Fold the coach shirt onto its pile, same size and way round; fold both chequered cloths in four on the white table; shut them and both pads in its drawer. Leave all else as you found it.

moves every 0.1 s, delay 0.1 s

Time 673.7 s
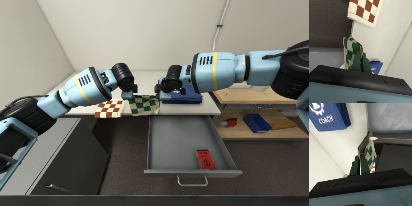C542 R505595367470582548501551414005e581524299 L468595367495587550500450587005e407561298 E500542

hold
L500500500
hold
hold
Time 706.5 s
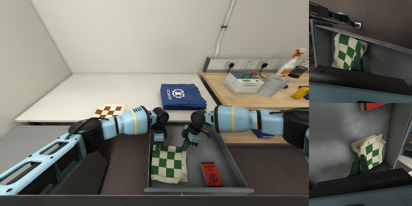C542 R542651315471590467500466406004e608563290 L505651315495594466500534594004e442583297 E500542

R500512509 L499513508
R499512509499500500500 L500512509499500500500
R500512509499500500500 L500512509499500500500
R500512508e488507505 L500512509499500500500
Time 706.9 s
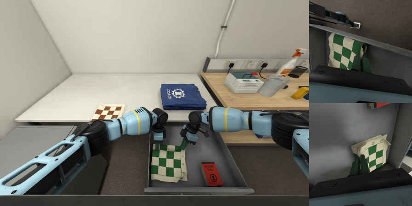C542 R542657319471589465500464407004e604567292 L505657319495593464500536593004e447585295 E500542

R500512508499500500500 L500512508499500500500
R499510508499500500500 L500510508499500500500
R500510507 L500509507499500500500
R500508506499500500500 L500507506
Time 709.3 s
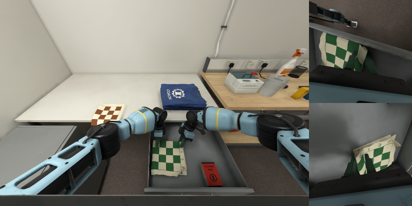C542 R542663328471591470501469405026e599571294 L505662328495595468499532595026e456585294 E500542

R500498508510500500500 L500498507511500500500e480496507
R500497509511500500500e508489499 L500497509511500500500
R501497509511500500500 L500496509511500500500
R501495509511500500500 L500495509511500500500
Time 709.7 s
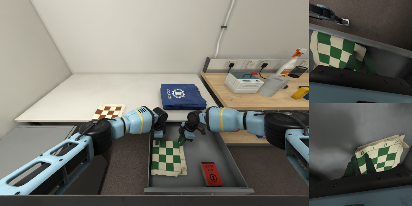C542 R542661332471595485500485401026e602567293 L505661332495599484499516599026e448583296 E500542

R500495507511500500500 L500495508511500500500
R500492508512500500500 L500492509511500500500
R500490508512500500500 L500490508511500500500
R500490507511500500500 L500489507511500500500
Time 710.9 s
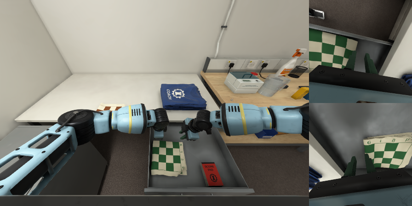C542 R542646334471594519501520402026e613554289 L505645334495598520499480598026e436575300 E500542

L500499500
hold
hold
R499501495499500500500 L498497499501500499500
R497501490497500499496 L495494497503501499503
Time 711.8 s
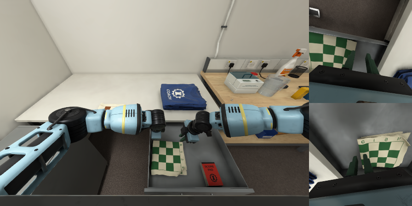C542 R540646328473595514501515401017e613554289 L502641333498596527499473596032e429572301 E500542

R491505469491500497500e493500505 L484482492509502496500
R491506469491500497497e492500506 L484482492510502495504
R493507473492500497500 L482483493511502495500
R494510477493500498500 L481486494512503496505
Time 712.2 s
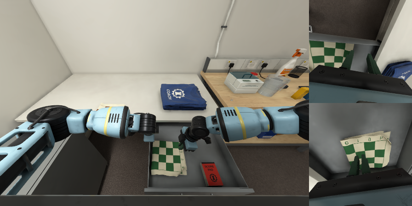C542 R536649315477597502501503400008e610554291 L496634330506591541500459591039e416569299 E500542

R495511479494500498500 L480486495513503496500
R496513479494500498492 L480486495514503495504
R496512480494500498500 L480486494514503495500
R495512480494500498500 L480487494513504496500
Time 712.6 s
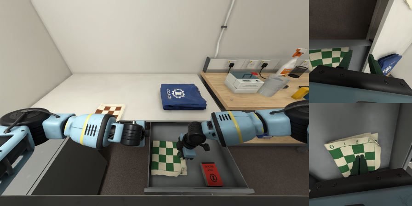C542 R534653306480598493500493400000e607557292 L487627327514581557500442582048e403568294 E500542

R497511484496500498500 L484490496511503497500e478497487
R500511487497500499500 L489493497508501498500
R503511490 L495496499504501499500
R504511492 L498500500501500500503
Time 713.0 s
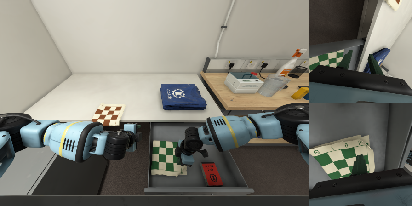C542 R533658299482597487500486401000e605561293 L480623326520570569500430571048e393568289 E500542

R504510494 L500500500500500500500
R504509494e500503500
R505507493
R505503493
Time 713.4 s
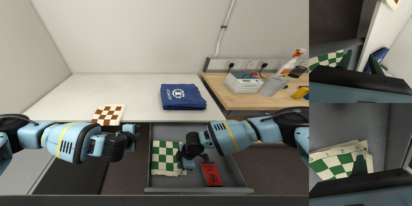C542 R535663295482597486500486401000e605563292 L480623325520569569500429571051e392568288 E500542

R505501494
R505501493e508505493
R505501493e509508492
R505501493e509507492
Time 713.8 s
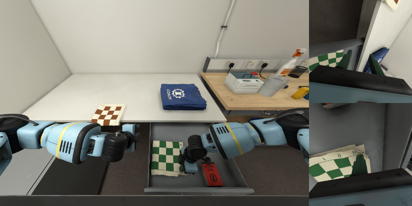C542 R537664292482597486500486401000e608564290 L480623325520569569500429571051e392568288 E500542

R505501493e507505494
R504501495
R503501496
hold
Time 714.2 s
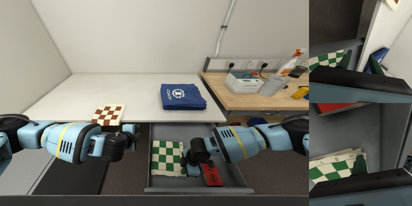C542 R539664290482597486500486401000e611567288 L480623325520569569500429571051e392568288 E500542

R501500499
hold
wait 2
R500501500
R500502500
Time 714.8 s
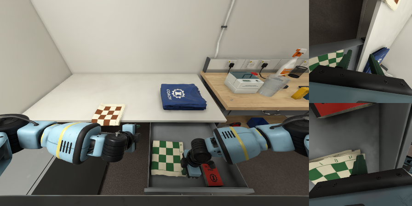C542 R539664289482597486500486401000e612567287 L480623325520569569500429571051e392568288 E500542

R500503499
R500503499
R500503500
R500503500
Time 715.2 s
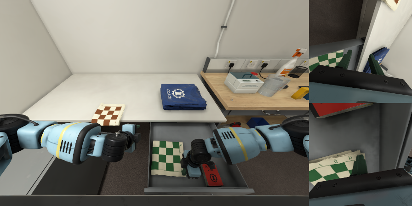C542 R539665289482597486500486401000e611567287 L480623325520569569500429571051e392568288 E500542

R500503500
R500503500
R500503500
R500503499
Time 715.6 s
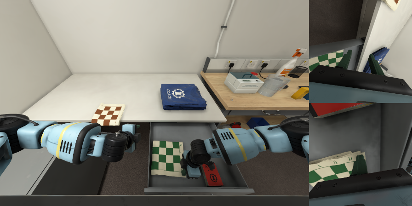C542 R539667289482597486500486401000e611568287 L480623325520569569500429571051e392568288 E500542

R500504499
R500505499
R500500500
hold
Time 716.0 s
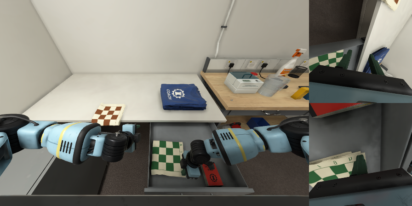C542 R539667289482597486500486401000e611568287 L480623325520569569500429571051e392568289 E500542

hold
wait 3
R500501499
R500502499500499500500
hold
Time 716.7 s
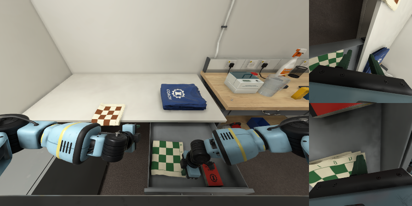C542 R539667289482597486500486401000e611568287 L480623325520569569500429571051e392568288 E500542

R500503499
hold
hold
hold
hold
hold
R500504499
hold
R500503499
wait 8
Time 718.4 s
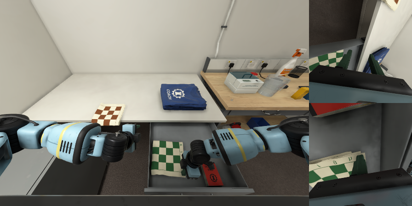C542 R539667289483598486501486401000e611568287 L480623325520569569500429571051e392568289 E500542

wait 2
R500500499
R500497499
R500491500
R500486500
R500482501
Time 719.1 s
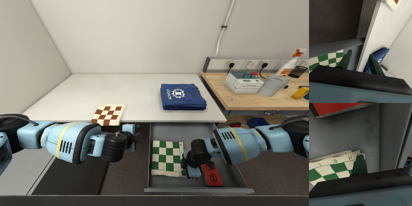C542 R539664289482597486501486401000e611567287 L480622325520569569500429571051e392568288 E500542

R500480503
R500479505
R500480506500500499500
R500482506
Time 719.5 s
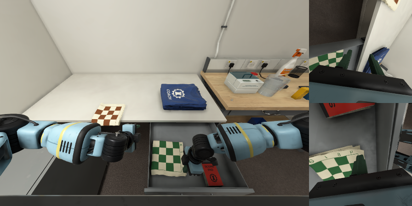C542 R539655290483598486501486401000e614561287 L480622325520569569500429571051e392568288 E500542

R500485505
R500489503
R500492503
hold
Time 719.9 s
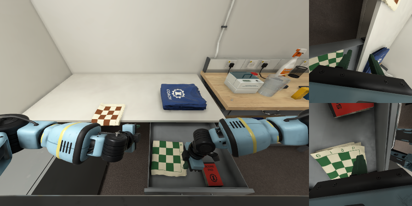C542 R539650292483598487501486401000e615559287 L480622325520569569500429571051e392568288 E500542

R500499500
hold
hold
R498498503502500500500e498496502 L499500500501500500500
R495495506505501500510e496494504 L497501500502500500500
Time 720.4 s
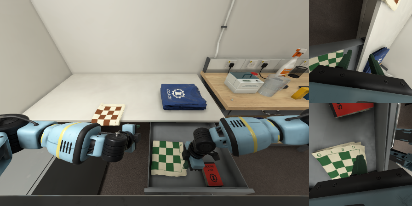C542 R539649292483598487501487401000e615558287 L480622325520569569500429571051e392568288 E500542

R492491508509501499508 L494501500503501500500
R490489510511500499512 L493502500504501499503
R487485514514500498500 L491501501505501499500
R486483516516501498508 L490502501505501500500
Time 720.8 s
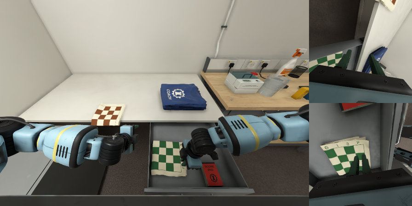C542 R536645296484599500500500400010e613556288 L477623325522565573500426567054e390569287 E500542

R485482517517501498500 L489502501506501500500
R484482517517500498514 L489502500506501499503
R484482517517500498500 L490502500506501499500
R485481517517501499506 L490502500506501499500
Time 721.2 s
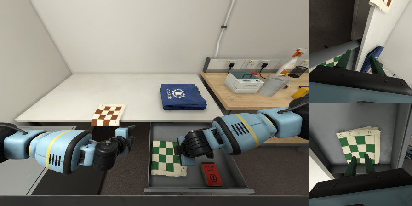C542 R529637303487596525500525403024e607554292 L472624326523559578500420560057e385570282 E500542

R485480516517501499500 L490503500506501500500
R485481516517500498506 L490502501506501500504
R483482517518500498500e475497512 L489502501506501499500
R482484516518501498507e472499512 L489503500505501499500
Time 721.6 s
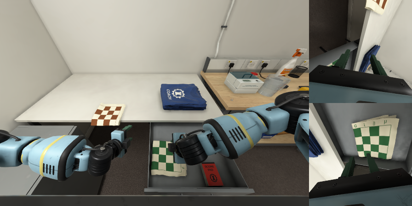C542 R521628311490586551500551414036e597553298 L468625326525551583501415552061e380573277 E500542

R479493515517502498500e466507512 L488504500505501499500
R476503514516503498506e460516512 L489506500506501500504
R473507513517503498500e456520510 L488508501506501500500
R473507512517503498507e455520507 L488507501505501499500
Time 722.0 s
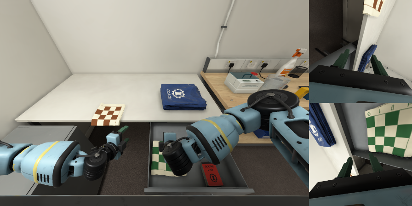C542 R513627317494573568499568427049e585556302 L464627326526544586501411546065e377574273 E500542

R473506512517503498500 L488506501505501499500
R474507512517503498507 L489507500505501499503
R473506512517503498500 L488507500506501500500e495502492
R473506511516503498505 L489507500506501500500
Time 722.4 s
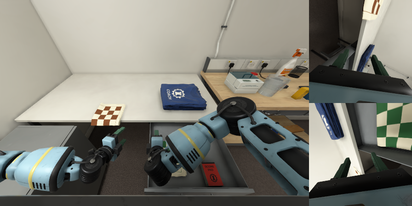C542 R500630323501551586498586449063e562566303 L458630326528536589500407538068e373575267 E500542

R476505510515502498500 L490506500505501499500
R481504508513502499500 L491505500504500499500
R486503506509502499500 L494504500503500500500
R489502504506501499500 L496503500502500500503
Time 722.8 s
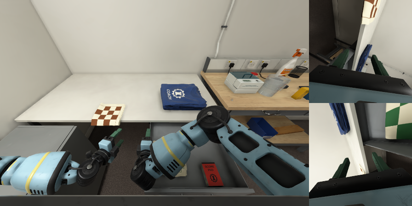C542 R491632326505534594499594466068e549573300 L454632326529530591500405532068e372576264 E500542

R494501503
R498501500501500500503
hold
L500500500
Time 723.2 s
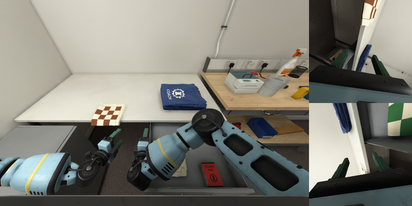C542 R490632327506531595499595469071e547574299 L453632326529529591500405531071e372577264 E500542

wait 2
B500501500
B500505500
B500510500
B500516500
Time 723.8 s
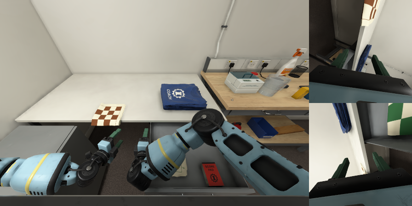C542 R489632327505531595499595469071e546574299 L453632326529529591500405531071e371577264 E500542

B499521500
B499525500
R500500500 B499529501
B499532501
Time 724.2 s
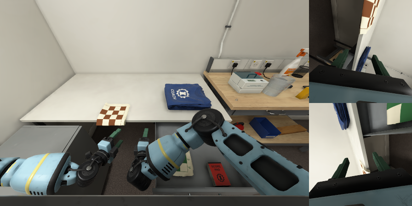C542 R490632327506531595499595469071e547574299 L453632326529529591500405531071e371577264 E500542

B499535500
L499500500 B499536500
B499537500
B499536501
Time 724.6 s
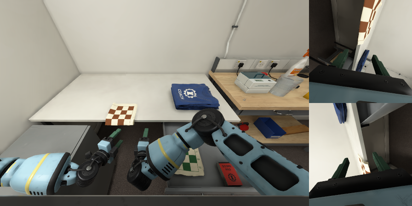C542 R490632327506531595499595469071e549574299 L453632326529529591500405531071e374577264 E500542

B499536501
B499534500
B500532500
B500528500
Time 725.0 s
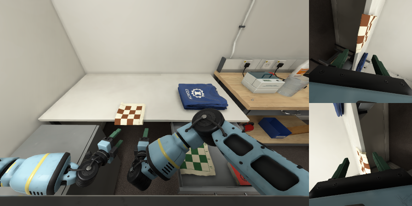C542 R490632327506531595499595469071e549574299 L453632326529529591500405531071e374576264 E500542

B499524500
B499519500
B500515501
B500510501
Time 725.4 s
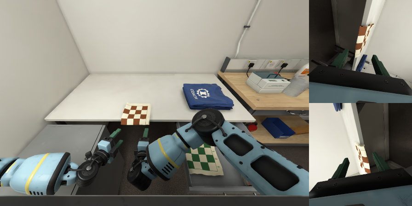C542 R490632327506531595499595469071e548574299 L454632326529529591500405531071e373576264 E500542

hold
hold
hold
R500501503 L501502503
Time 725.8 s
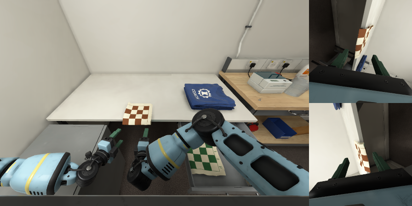C542 R490632327506531595499595469071e547574299 L453632326529529591500405531071e371576264 E500542

R498503508 L499504508
R498506512 L499506513
R499507515 L500507516
R499509520 L501509520
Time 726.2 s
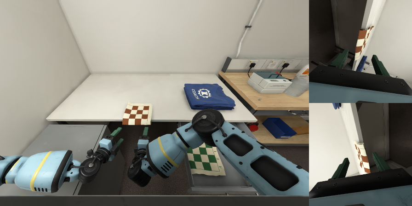C542 R489634331506531595499595469071e547574299 L453635331529529591500405531071e373577266 E500542

R498510523 L501511522
R497510524 L500512524
R497510523500499500500e504510497 L500512524500500501500e511502512
R498509521e504511497 L500510522e510501512
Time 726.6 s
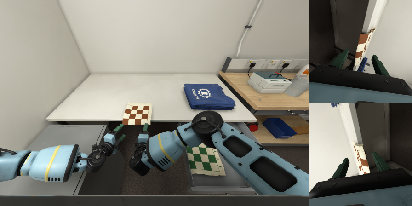C542 R489638340506531595500595469071e547576298 L454639340529529591500405531071e376579268 E500542

R500508519 L500508520e509502509
R499505518 L500507518e508502507
R499504517 L500506517
R500504515 L500505515
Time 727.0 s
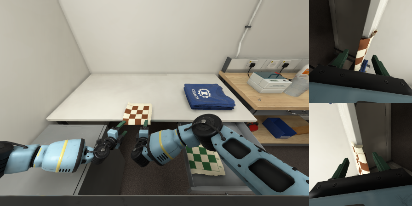C542 R488642350505531595500595469071e548579297 L454643350529529591500405531071e381580274 E500542

R500502514 L499503513
R499500513 L500501512
R499500511 L500500511
R500500511 L500500511
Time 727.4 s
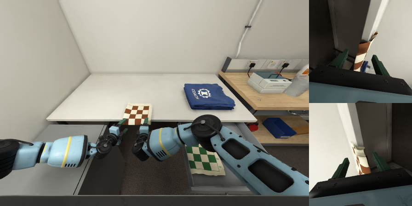C542 R488642355505531595500595469071e547579297 L454644355529529591500405531071e383581275 E500542

R500500511 L500500511
R500500511e502505499 L500500510
R500500511e503507498 L500500510
R500500510e502505499 L499500509
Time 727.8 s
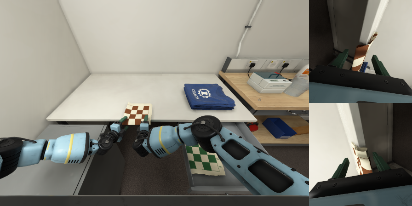C542 R488642360505531595500595469071e548581297 L454644359529530591500405531071e385581277 E500542

R500499508e500501500 L500499508
R500500505 L500500506
R500499505 L500499505
hold
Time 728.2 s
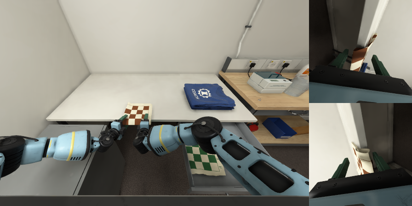C542 R488642362505531595500595469071e547581296 L454643362529529591500405531071e385581277 E500542

hold
hold
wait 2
R500501500
R499501500 L499501500
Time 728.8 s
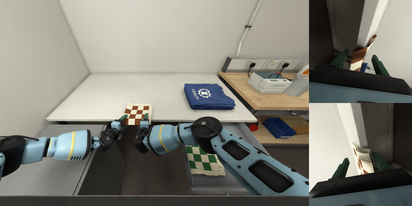C542 R488642363505531595500595469071e547581296 L454643362529529591500405531071e386581278 E500542

hold
hold
hold
R500500500500500500497 L500499500
R500499500
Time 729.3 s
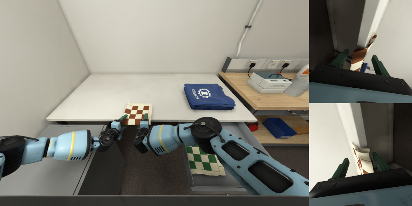C542 R488642363505531595500595469070e547581296 L453643362529530591500405531071e385581278 E500542

L500498500500500500496
R500499499 L500498500
R500499499500500500495 L500497500500500500497
L500496499
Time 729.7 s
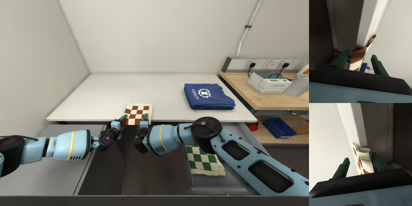C542 R488642362505531595500595469063e547581296 L453643362529530591500405531063e385580278 E500542

R500498499500500500496 L499496499500500499495
R499498498 L499496499
R499498498500500500495 L499497498500500500495e499495501
R500498497 L500497498
